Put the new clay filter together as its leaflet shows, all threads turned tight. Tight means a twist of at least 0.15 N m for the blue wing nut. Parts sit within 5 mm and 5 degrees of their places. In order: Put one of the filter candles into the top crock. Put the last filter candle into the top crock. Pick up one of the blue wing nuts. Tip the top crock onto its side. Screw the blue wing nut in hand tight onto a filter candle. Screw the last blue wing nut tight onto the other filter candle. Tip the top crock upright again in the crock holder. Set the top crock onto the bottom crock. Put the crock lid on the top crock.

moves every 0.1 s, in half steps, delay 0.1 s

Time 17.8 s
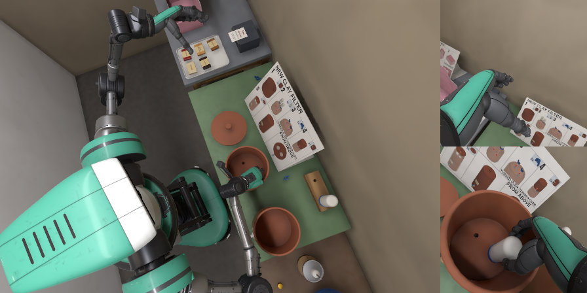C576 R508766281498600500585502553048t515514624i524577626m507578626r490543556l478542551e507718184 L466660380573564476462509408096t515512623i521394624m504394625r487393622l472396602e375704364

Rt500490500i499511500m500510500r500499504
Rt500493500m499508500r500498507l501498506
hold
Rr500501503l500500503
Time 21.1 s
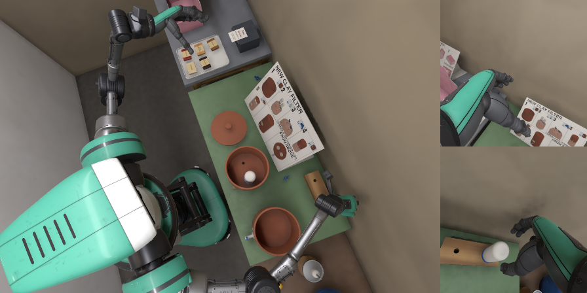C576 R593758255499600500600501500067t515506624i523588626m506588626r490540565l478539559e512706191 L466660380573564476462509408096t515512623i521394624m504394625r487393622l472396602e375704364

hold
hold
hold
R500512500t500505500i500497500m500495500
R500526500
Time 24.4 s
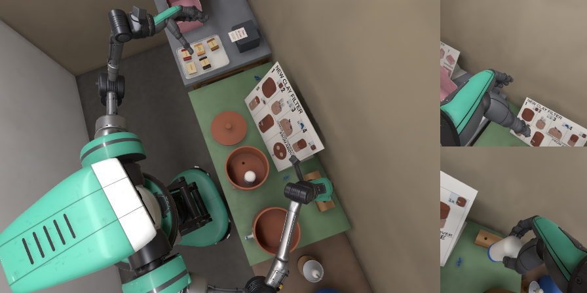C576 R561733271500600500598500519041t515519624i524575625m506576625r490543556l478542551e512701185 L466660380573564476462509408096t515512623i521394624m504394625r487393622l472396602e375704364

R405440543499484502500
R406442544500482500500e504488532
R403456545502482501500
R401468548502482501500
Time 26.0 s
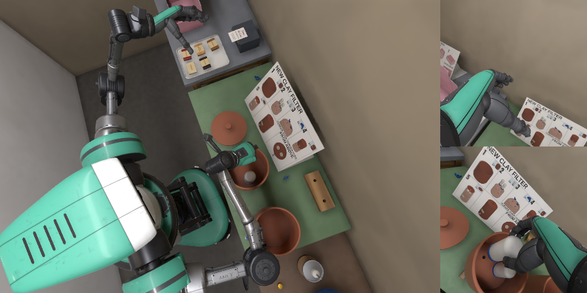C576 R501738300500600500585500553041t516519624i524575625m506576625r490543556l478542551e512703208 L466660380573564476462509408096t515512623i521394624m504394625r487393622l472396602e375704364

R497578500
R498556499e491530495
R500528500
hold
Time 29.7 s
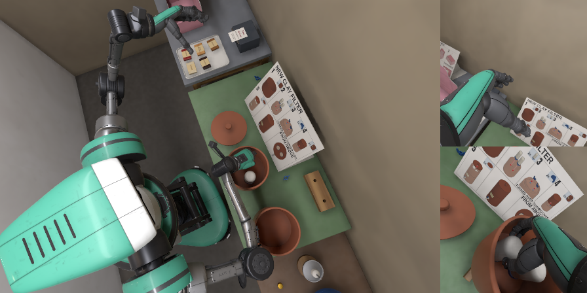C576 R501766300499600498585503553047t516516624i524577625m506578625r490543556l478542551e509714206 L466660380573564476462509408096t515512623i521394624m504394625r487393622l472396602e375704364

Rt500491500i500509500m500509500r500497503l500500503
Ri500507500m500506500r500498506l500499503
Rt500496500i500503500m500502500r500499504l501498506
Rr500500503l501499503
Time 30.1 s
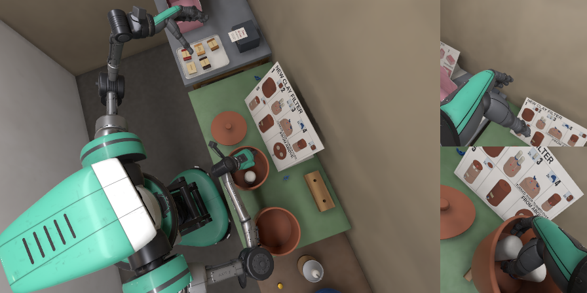C576 R501766300498600497585503553063t515508624i524586625m506586625r490540560l478541554e509714206 L466660380573564476462509408096t515512623i521394624m504394625r487393622l472396602e375704364

Rr500501504l500500503
R500496500l500500502
R500478500t500501500
R501456498r500500502
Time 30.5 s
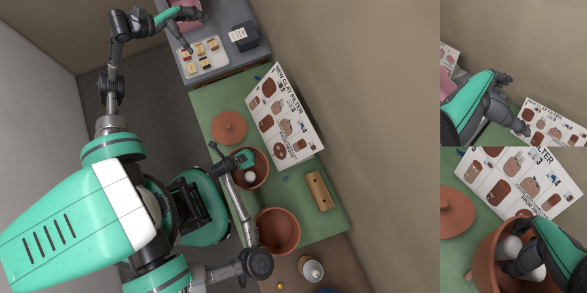C576 R501765300498600497585503553063t515507624i524586625m506585625r490541564l478540558e509714206 L466660380573564476462509408096t515512623i521394624m504394625r487393622l472396602e375704364

R505432497l500499501
R508422496r500499501
R511428496
R511446496
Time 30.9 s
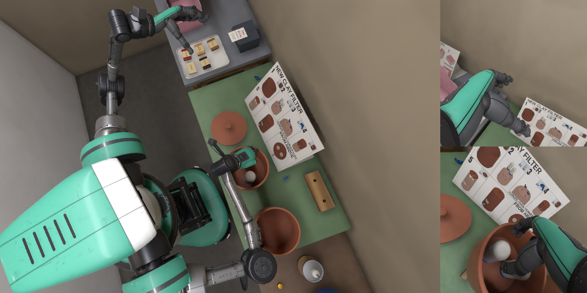C576 R502752299499600498585502553062t515508624i524586625m506585625r490540566l478539559e510709206 L466660380573564476462509408096t515512623i521394624m504394625r487393622l472396602e375704364

R507472498l501500500
R503488500
hold
hold
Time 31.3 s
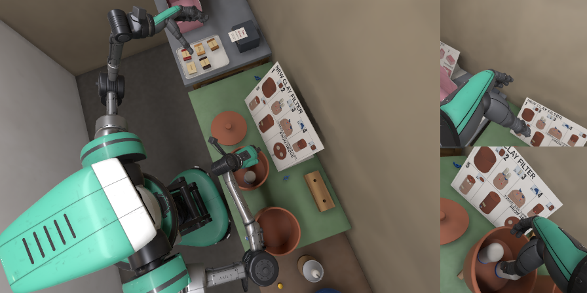C576 R503747299498600498585503553062t515508624i524586625m506585625r490540566l479539559e511706206 L466660380573564476462509408096t515512623i521394624m504394625r487393622l472396602e375704364

hold
hold
hold
R500502500
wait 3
Rt500499500i500501500m500499500
Rt500495501i498506501m499489498
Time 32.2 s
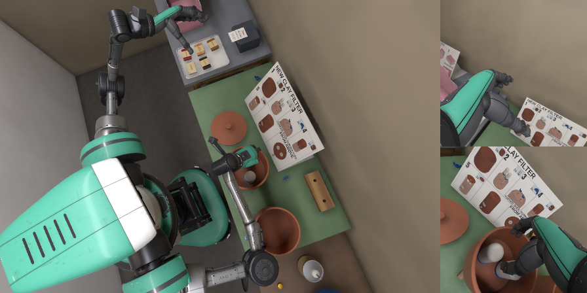C576 R503747299498600497585503553062t515508624i524586625m506585625r490540566l479539559e511706206 L466660380573564476462509408096t515512623i521394624m504394625r487393622l472396602e375704364

Rt500488500i495513500m498467479
Rt500483499i494516499m499461461
Rt500485498i494513498m501473456
Ri496507498m502490471
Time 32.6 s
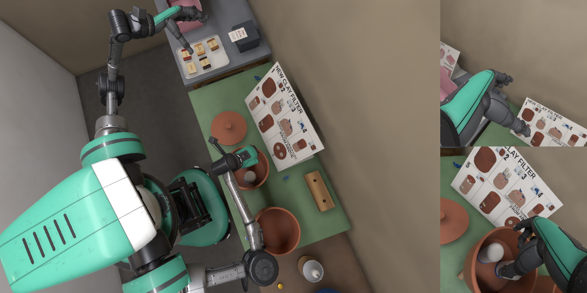C576 R503747299498600497585503553068t515491624i518603625m505545588r490540566l479539559e511706206 L466660380573564476462509408096t515512623i521394624m504394625r487393622l472396602e375704364

Rm501499488
Rm500500495
Rm500500498
hold
hold
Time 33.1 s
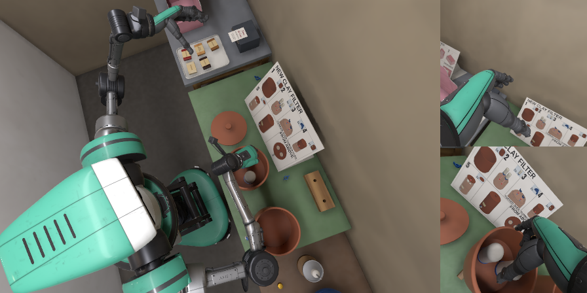C576 R503747299498600497585503553070t515488623i516603625m506544574r490540566l479539559e511706206 L466660380573564476462509408096t515512623i521394624m504394625r487393622l472396602e375704364

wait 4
R511500493500510503500t500508502i500497501e497508497
R526500488500520503500t500513502i500491501
R538500482501530506500t500515501i500488500
R545500480501536506500t499511500i499490500
R549500478502540507500t499509499i499491499
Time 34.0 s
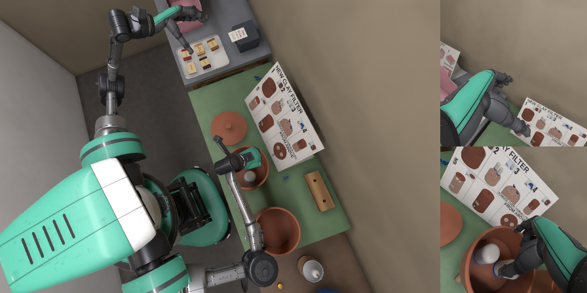C576 R507747297496600498590504543054t515500625i516593626m506544574r490540566l479539559e511707205 L466660380573564476462509408096t515512623i521394624m504394625r487393622l472396602e375704364

R550500477502540507500t500511500i500489500
R550500477502540507500t500512500i500489500e505486494
R549498478501540506500t500511500i500488500e507480498
R550498477501542506500t500509500i500488500
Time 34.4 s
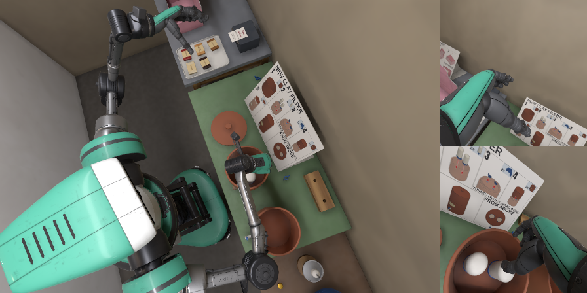C576 R518747292490600502599509513032t515514625i515579626m506544574r490540566l479539559e512705203 L466660380573564476462509408096t515512623i521394624m504394625r487393622l472396602e375704364

R550500477499540507500t500509500i500494500
R550500477501540508500t500508500i500494500
R549500478502540507500t500503499i500494499e504480498
R548500477501540506500t501513497i502482496m500500497r500501498l500500498e504476501
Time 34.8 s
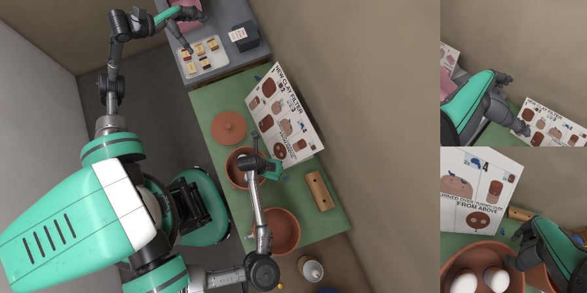C576 R528747288486599506598514485017t515525625i515569626m506544574r490540566l479539559e512704203 L466660380573564476462509408096t515512623i521394624m504394625r487393622l472396602e375704364

R550498477501540506500t500501500i500498500m500499500r499500500l500500501
R548500477501540508500t501509498i501493498m500500499r500500499l500500499
R549500478502540507500t500495502i499509502m500500502r500500501l500500501e501492506
R545506480501538506500t500496501e502484507
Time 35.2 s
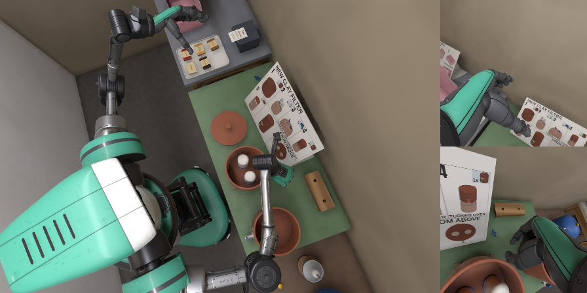C576 R538747283484598511589519459005t515532623i516560624m506543573r490540565l479539559e512701204 L466660380573564476462509408096t515512623i521394624m504394625r487393622l472396602e375704364

R544516482501536506500e501488508
R534536487501532506500
R529552493502528504500
R520572498500522503500
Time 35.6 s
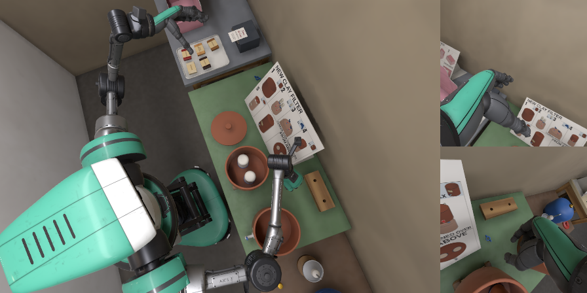C576 R545751280483597515578522441014t515526624i515567626m506544575r490540566l479539559e513700205 L466660380573564476462509408096t515512623i521394624m504394625r487393622l472396602e375704364

R516586500500518503500
R509594502500514503500
R507598501500510500500
R503598503500506500500
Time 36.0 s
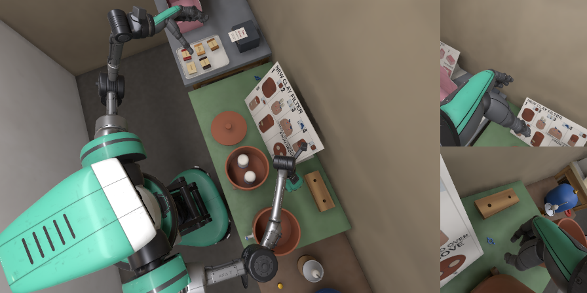C576 R548770280483597517568525430014t515526624i515567626m506544575r490540566l479539559e510708210 L466660380573564476462509408096t515512623i521394624m504394625r487393622l472396602e375704364

R503594500
R500576500
R500556500
R500530500
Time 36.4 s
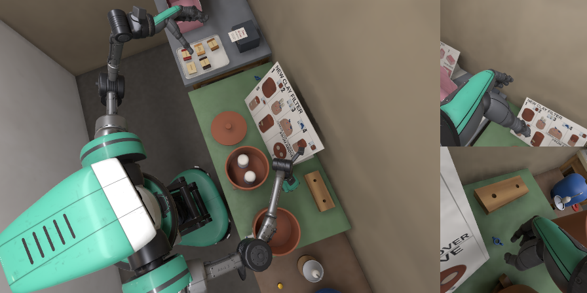C576 R549787280483597517566524429014t515526624i515567626m506544575r490540566l479539559e507714214 L466660380573564476462509408096t515512623i521394624m504394625r487393622l472396602e375704364

R500510500
hold
hold
R503514500504500498500t500506500i500495500
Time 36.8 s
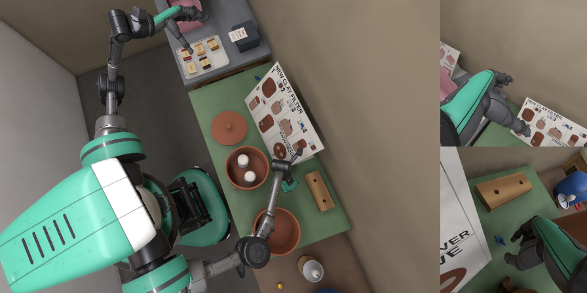C576 R549789280483597517566524429014t515526624i515567626m506544575r490540566l479539559e506715214 L466660380573564476462509408096t515512623i521394624m504394625r487393622l472396602e375704364

R507528501507498498500
R506540499i500494500
R504536501t500505500i500494500
R499524502501500498500t500504500i501494500
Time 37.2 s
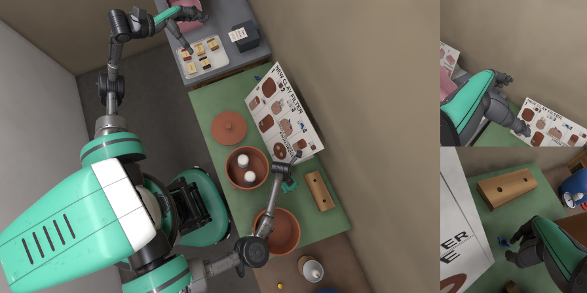C576 R550796281484597520567526431005t515533624i515561626m506544575r490540566l479539559e505717215 L466660380573564476462509408096t515512623i521394624m504394625r487393622l472396602e375704364

R500508500t500504500i501494500
Rt500505500i501494500
Ri501494500
Rt500505500
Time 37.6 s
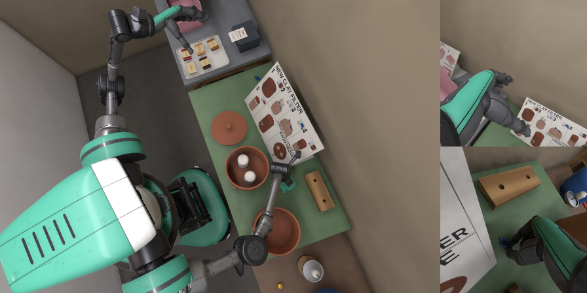C576 R550797281484597521567526431000t515537625i516555626m506544575r490540566l479539559e505718215 L466660380573564476462509408096t515512623i521394624m504394625r487393622l472396602e375704364

Rt500503499i500495498m500500499
Rt501508497i501491497m500500497r500500498l500500499
R500498500t502512495i502488495r500500497l501500497
R500490500m500500497
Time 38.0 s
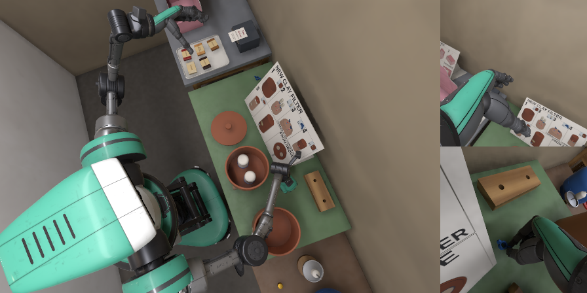C576 R550797281484597521567526431000t515539624i517553626m506544572r490540564l479539558e505718215 L466660380573564476462509408096t515512623i521394624m504394625r487393622l472396602e375704364

R500478500i502488495m500500497r500500497l501501497
R500452500m500500497r500500497l501500498
R498428499m500500497l500500498
R498404499i502488496m500500497r500500497l500500498e519470477
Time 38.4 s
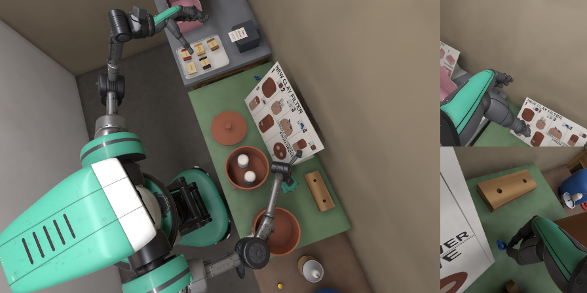C576 R550789281485597521567526431000t515539624i517553625m506544569r490540561l479539555e507714212 L466660380573564476462509408096t515512623i521394624m504394625r487393622l472396602e375704364

R498396499500504503500
R498402499502508510500m500500497r500501497l500501498
R495418496504512517500
R495438493505518522500m500500497l500501498
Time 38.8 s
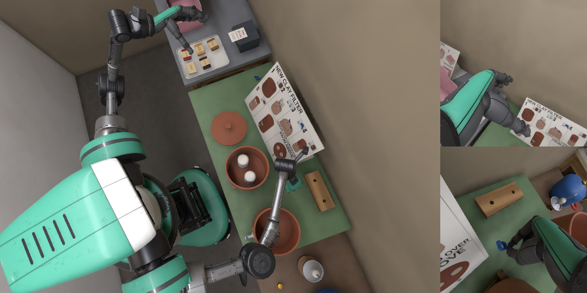C576 R549770280481595523562530428000t515539624i517553626m506544565r491541558l479540553e510708209 L466660380573564476462509408096t515512623i521394624m504394625r487393622l472396602e375704364

R495452493507524526500m500501498r499501498
R492462494509526530500
R491464492510528532500
R492462491509528530500
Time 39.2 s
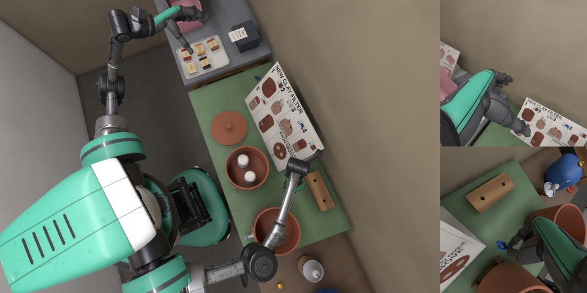C576 R548762280470590532545543422000t515539624i517553626m506545563r490542556l478541551e510706209 L466660380573564476462509408096t515512623i521394624m504394625r487393622l472396602e375704364

R492464491509528530500m500500499r500502499l500501500
R491464492509526530500e504486498
R491466492509526530500e506478492
R494466492509528530500e508474491
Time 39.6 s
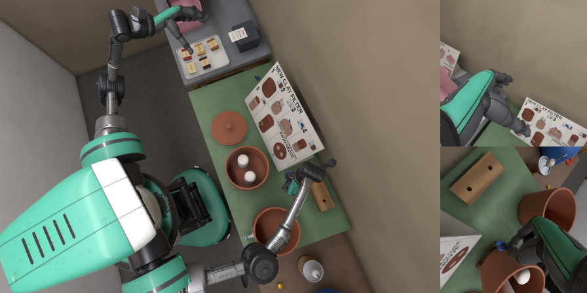C576 R545754279459580544519555419000t515539624i517553626m506545562r490543556l478542551e511704209 L466660380573564476462509408096t515512623i521394624m504394625r487393622l472396602e375704364

R494470492509528530500e506480489
R495474491509528530500e503486490
R496476492510526529500e504496493
R498480493510528529500t503511496e502502491
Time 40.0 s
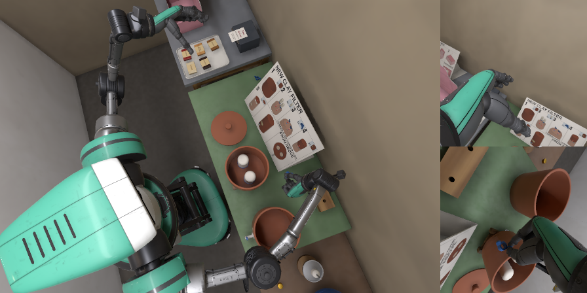C576 R544748278454568557491561421000t515539624i517553626m506545562r490543556l478542551e512700207 L466660380573564476462509408096t515512623i521394624m504394625r487393622l472396602e375704364

R497486495510528532500
R498486496510528532500
R498486496509526530500
R498486496509526530500
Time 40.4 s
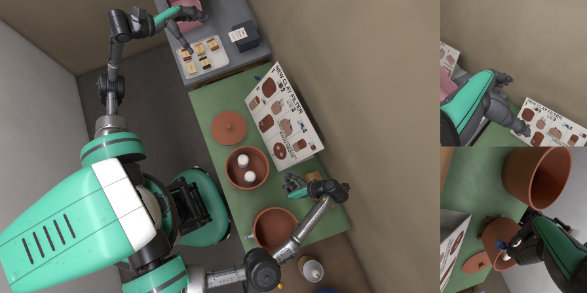C576 R544744277454554571464561430000t515539624i517553626m506545562r490543556l478542551e512701205 L466660380573564476462509408096t515512623i521394624m504394625r487393622l472396602e375704364

R497486495510528529500
R497486495510528529500
R497486495510528529500
R497486495510528532500
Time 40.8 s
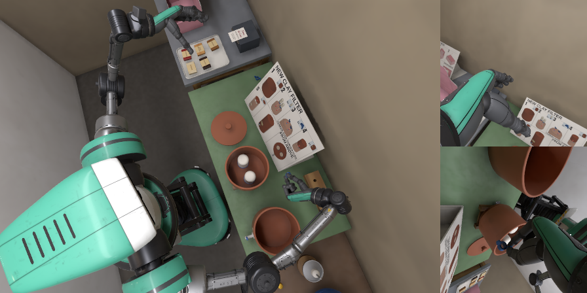C576 R543741277460539583437555445000t515539624i517553626m506545562r490543556l478542551e512706200 L466660380573564476462509408096t515512623i521394624m504394625r487393622l472396602e375704364

R497486495510528532500
R495486496511526530500
R495486496510526529500
R495486496510526529500
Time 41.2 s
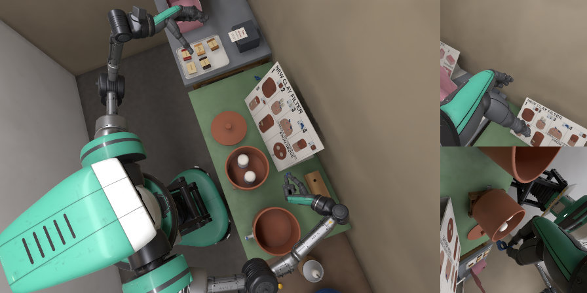C576 R543737277471526592418543462000t515539624i517553626m506545562r490543556l478542551e510711194 L466660380573564476462509408096t515512623i521394624m504394625r487393622l472396602e375704364

R495486496510526529500
R495488496508522525500
R497490497506516518500t503511497
R498494499504510511500
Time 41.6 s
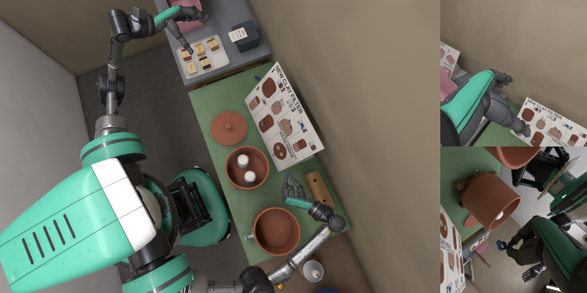C576 R543735276481517597408530476000t515539624i517553626m506545562r490543556l478542551e509715188 L466660380573564476462509408096t515512623i521394624m504394625r487393622l472396602e375704364

hold
hold
hold
B500502498
B498505490
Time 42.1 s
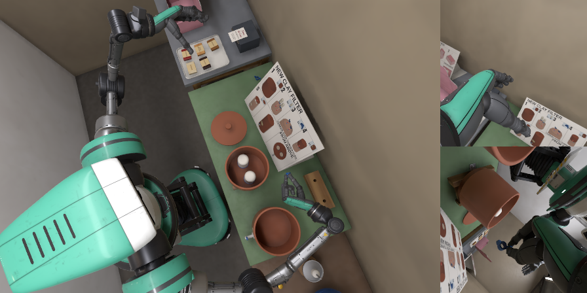C576 R542734276483516597406528480000t516539624i517553626m506545562r490543556l478542551e508716186 L466660380573564476462509408096t515512623i521394624m504394625r487393622l472396602e375704364

B496511479
B493517467
B492524456
B490529445
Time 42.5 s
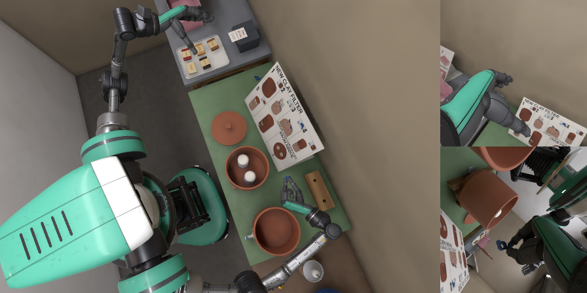C576 R542735272488515598405527484000t516539624i517553626m506545562r490543556l478542551e502716184 L471660379572564473457510410096t515512623i521394624m504394625r487393622l472396602e378704368

B489534436
B487537428
B487541422
Rt504511496 B486543417
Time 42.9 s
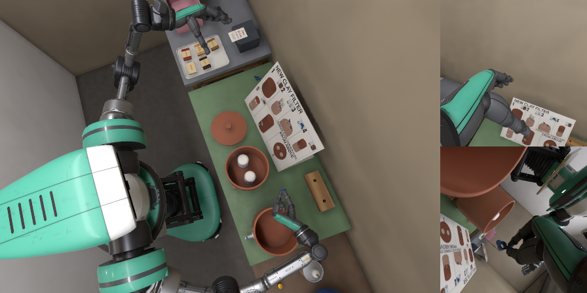C576 R535735259505515599404528501000t516539624i517553626m506545562r490543556l478542551e482716179 L484660377566564461443509419096t515512623i521394624m504394625r487393622l472396602e391704381

B486545415
B485546413
B486546414
B486544416
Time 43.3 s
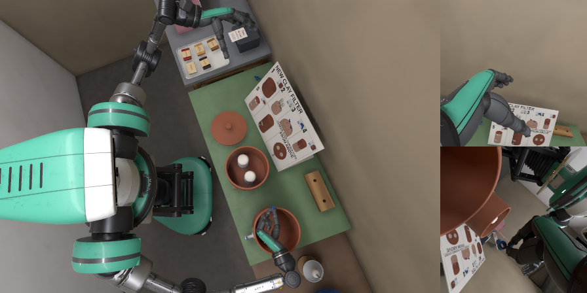C576 R522734242531515594407528526000t516539624i517553626m506545562r490543556l478542551e446716178 L503660369554564445423509437096t515512623i521394624m504394625r487393622l472396602e418704399

B487542421
B487539426
B488535434
B489530443
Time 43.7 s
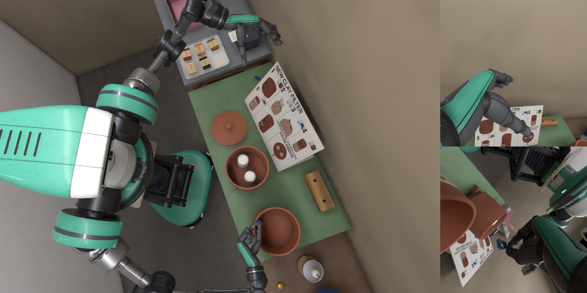C576 R508734230550516585415528545000t517539624i517553626m506545562r490543556l478542551e421716185 L517660359540564434411509454096t515512623i521394624m504394625r487393622l472396602e439704406

B491525453
B493519463
B495513475
B498506487
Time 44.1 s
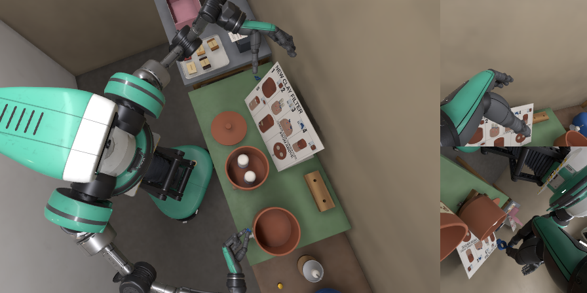C576 R499734226560516578421528555000t517539624i517553626m506545562r490543556l478542551e409716190 L524660352532564430407509466096t515512623i521394624m504394625r487393622l472396602e451704408

hold
hold
hold
hold
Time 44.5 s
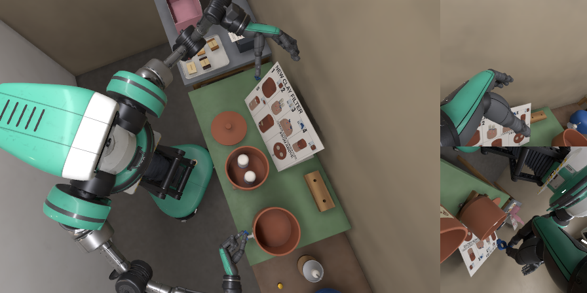C576 R498735224561515577422528556000t517539624i517553626m506545562r490543556l478542551e408716190 L525660350531564429406509467096t515512623i521394624m504394625r487393622l472396602e452704408

hold
hold
hold
hold
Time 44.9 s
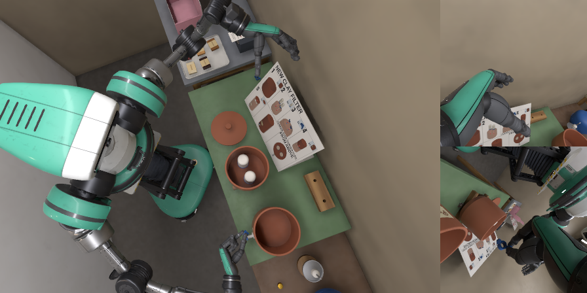C576 R498734225561516577422528556000t517539624i517553626m506545562r490543556l478542551e408716190 L525660351531564429406509467096t515512623i521394624m504394625r487393622l472396602e451704408

hold
Lr500504501
Li501500500m501500500r500524499l501512505
Li502500500m502500500r501558481l504543504
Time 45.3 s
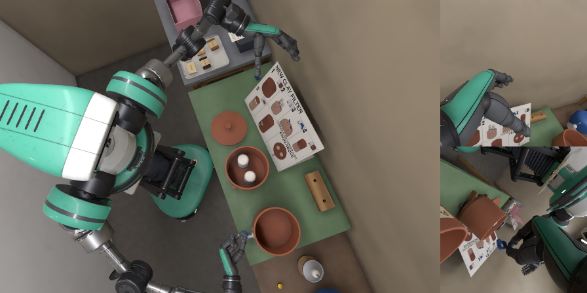C576 R498734225561515577422528556000t517539624i517553626m506545562r490543556l478542551e408716190 L525660350531564429406509467096t515512623i521394624m504394625r487396622l472396602e451704408

Lr502560455l507563481
Li502500500r503538450l506550456
Lr502511467l503522459
Lr501501489l500502478
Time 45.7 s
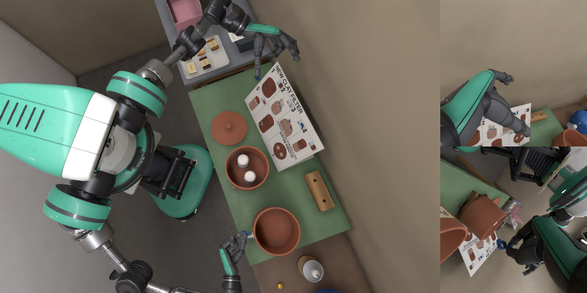C576 R498734224561515577422528556000t517539624i517553626m506545562r490543556l478542551e408716190 L525660350531564429406509467096t515512623i524395624m506394625r490460575l479462575e451704408

Lr500500498l500499491
L501504493499500502500t500497501i500507501m500504500r500499496
L503518474496504507500t500491501i500512501m500509500
L505536450493506515500t500489501i500514500m500512500
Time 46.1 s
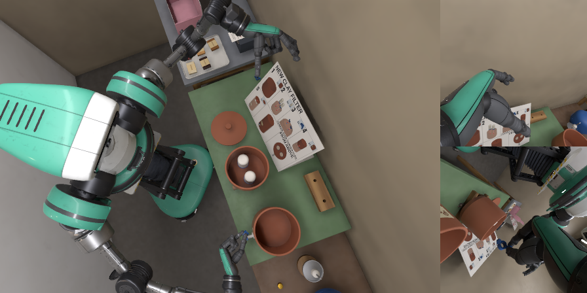C576 R498734225561515577422528556000t517539624i517553626m506545562r490543556l478542551e408716190 L525660350531564429406509467096t515512623i524396625m506395625r490460570l478461561e451704408

L507552425491510521500t500488500i500512500m500512500
L506558409491510524500t500489500i500512500m500512500
L499558398491512524500t500488500i500512500m500512500
L490554396492512525500t500487500i500505500m500512500
